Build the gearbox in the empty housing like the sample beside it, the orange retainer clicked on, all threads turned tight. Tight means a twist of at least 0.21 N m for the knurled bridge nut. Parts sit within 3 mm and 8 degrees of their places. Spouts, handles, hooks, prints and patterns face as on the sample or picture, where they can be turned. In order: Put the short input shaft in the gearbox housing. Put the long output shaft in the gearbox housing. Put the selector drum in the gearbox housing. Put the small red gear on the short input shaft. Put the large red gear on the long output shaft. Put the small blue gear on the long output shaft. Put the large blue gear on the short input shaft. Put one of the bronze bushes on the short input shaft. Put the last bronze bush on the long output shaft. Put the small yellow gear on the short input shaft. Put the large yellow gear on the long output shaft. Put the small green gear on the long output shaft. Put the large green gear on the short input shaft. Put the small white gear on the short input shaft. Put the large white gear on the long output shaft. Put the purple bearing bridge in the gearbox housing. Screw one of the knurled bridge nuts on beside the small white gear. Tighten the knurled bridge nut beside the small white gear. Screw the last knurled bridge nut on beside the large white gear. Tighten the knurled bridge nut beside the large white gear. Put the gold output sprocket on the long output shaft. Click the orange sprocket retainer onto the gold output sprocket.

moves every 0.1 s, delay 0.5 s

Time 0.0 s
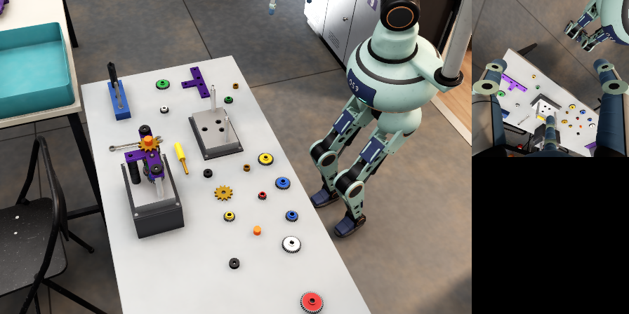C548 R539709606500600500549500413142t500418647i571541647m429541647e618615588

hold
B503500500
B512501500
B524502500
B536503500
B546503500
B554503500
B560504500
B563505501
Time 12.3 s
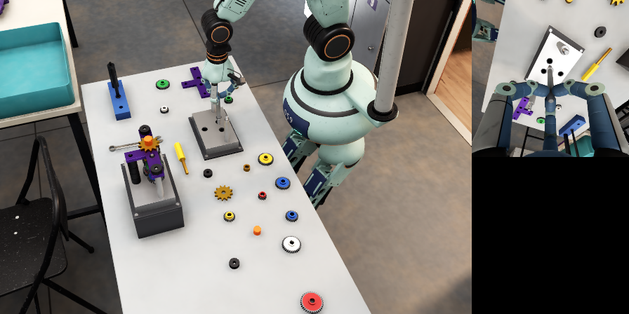C548 R489749528500600501405500469007t500490632i510506632m490506632e542618543

R500507498
R500509499
R500508500
R500508500
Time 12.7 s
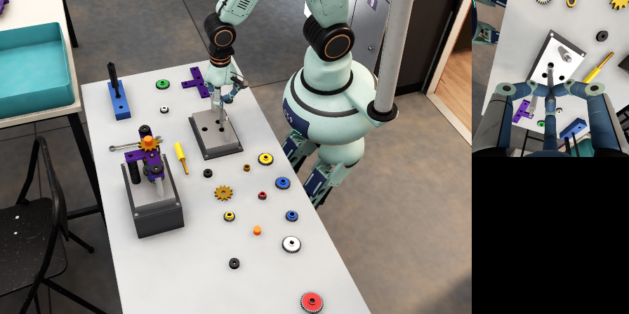C548 R489749528500600500405500469007t500490632i510506632m490506632e541618543

R500510500
R500512500
R500512500t500506496i491495493m509494493
R500507500t500502499i497498498m503498498
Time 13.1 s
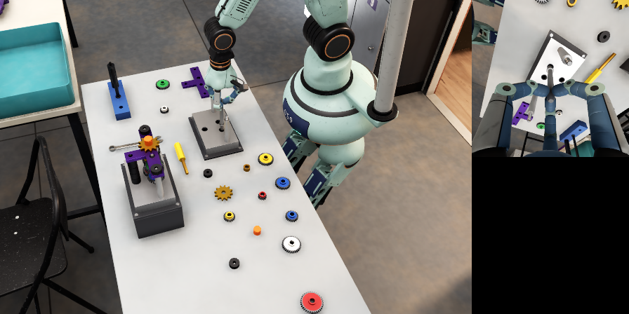C548 R489753527500600500405500469007t500490632i510506632m490506632e538619542

Rt500499500i501500500m499500500
Rt500497500i503502500m497502500
Rt500497500
hold
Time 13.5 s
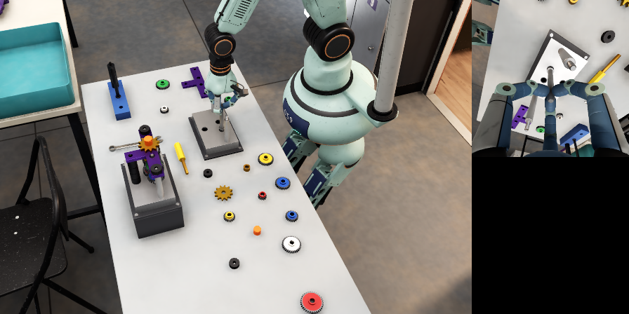C548 R489758527500600500405500469007t500489632i510506632m490506632e534621541

hold
Rt500499500
Rt500499500
hold
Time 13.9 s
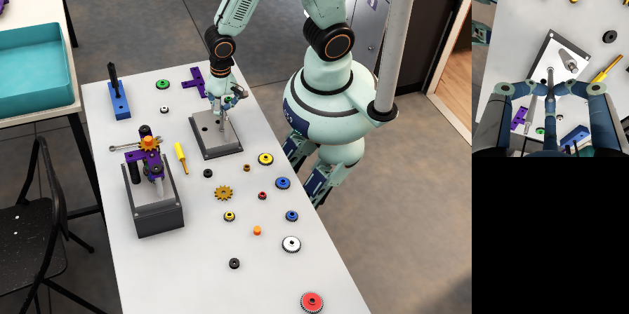C548 R489758527500600500405500469012t500487632i512507632m487507632e534621541

Rt500499500
Ri501500501
hold
R500498500t500496500i504502501m496502501
R499490500
R495481502i503502500
R483476508m499501500
R471476513
R461479517
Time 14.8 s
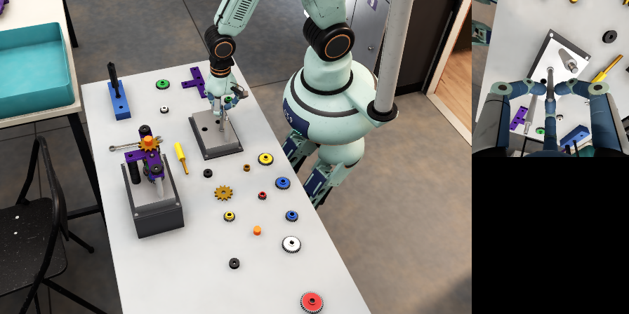C548 R489758527500600500405500469016t500484633i514508633m486508632e534621541

R456483520
R453485521
R452487522
R452490522
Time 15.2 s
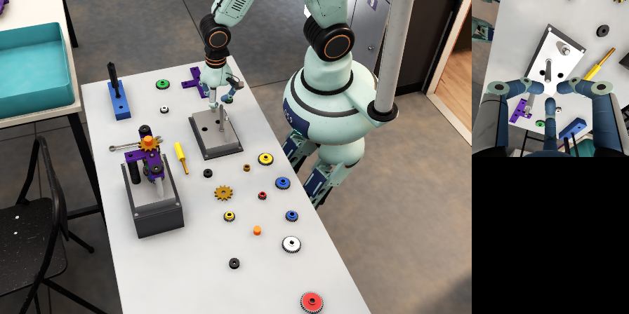C548 R482748530500600500405500469023t500481632i517510633m483510633e538619543

R453492521
R452492522
R451493522
R452494521
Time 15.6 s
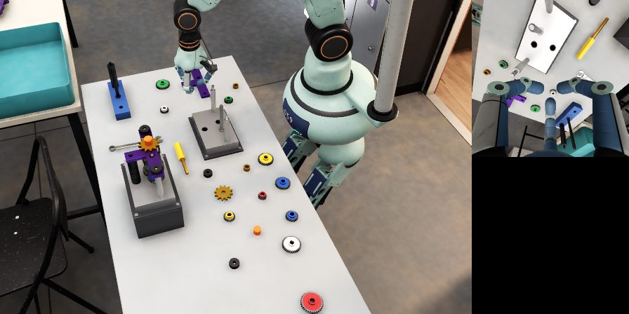C548 R460741541501600500405501469023t500481632i517510633m483510633e529623545

R452495521
R452496522
R452497521
R451498522
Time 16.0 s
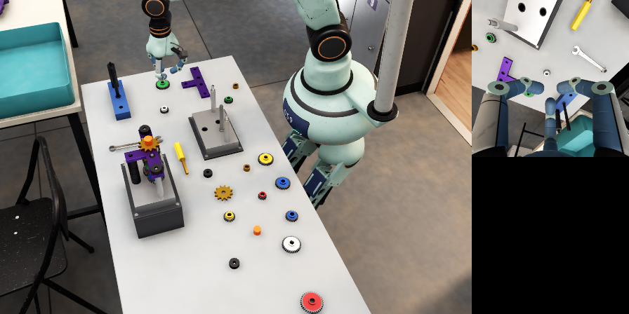C548 R439738551501600500405501469023t500481633i517510633m483510633e516630548

R452500521
R456503519
R464506516
R478510510
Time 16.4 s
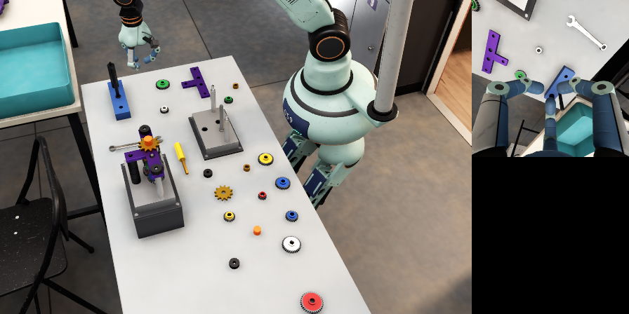C548 R421736559501600500405501469023t500481632i517510633m483510633e501642553

R490512504
hold
R499502500
hold
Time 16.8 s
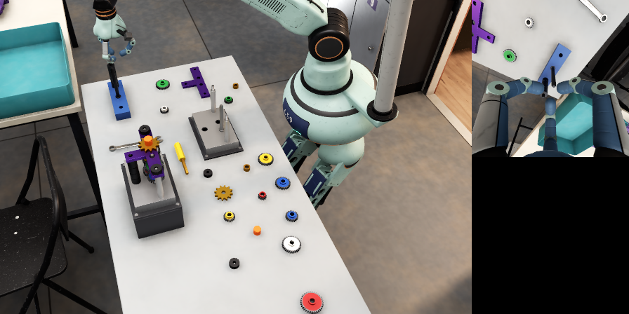C548 R402738568501600500405501469023t500481632i517510633m483510633e487660558

hold
R500509500
R500519500
R500525500
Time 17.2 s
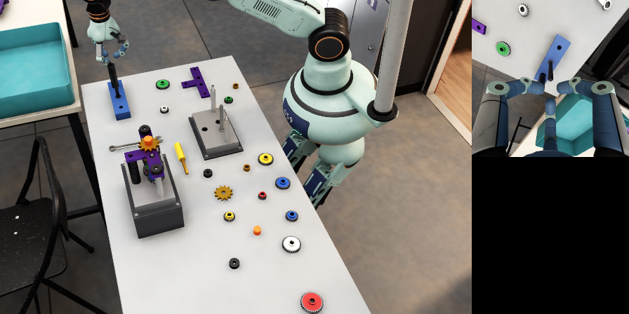C548 R400741569500600500405500469023t500481633i517510633m483510633e485664559

R500526500
R500523500
R500518500
R500509500
R500503500
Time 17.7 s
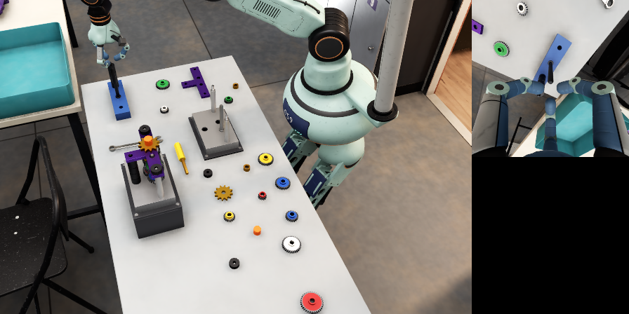C548 R400746569500600500405500469023t500481633i517510633m483510633e484666559

hold
R500500500t500505500i495497500m504497500
hold
Rt500505500m504497500
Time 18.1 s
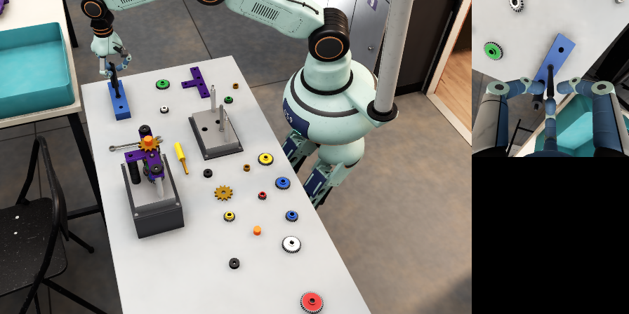C548 R400755569500600500405500469023t500481633i517510633m483510633e483668559

Rt500504500i495497500m505497500
Rt500504500i495497500m505498500
Rt500504500i495497500m505498500
Rt500501499i497499498m503499498
Rt500504496i492496493m508495493
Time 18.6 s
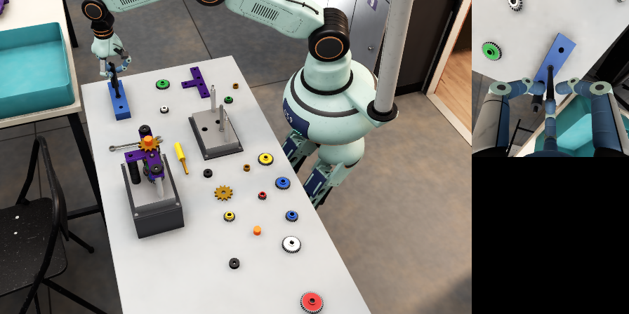C548 R400756569500600500405500469014t500485632i513507633m487507633e483668559

Rt500508493i488493489m512493489
Ri489494490
Rt500507496i489494492m511494492
hold
